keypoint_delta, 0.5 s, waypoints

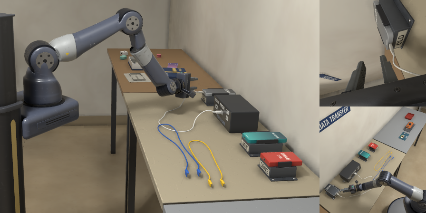R 189 587 2150, 61 11 79, -3 99 -11, 31. Base. Camera 696, 1 31 95, 100 -5 0

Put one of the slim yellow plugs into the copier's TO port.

R518475385423567538487529496 B500500500
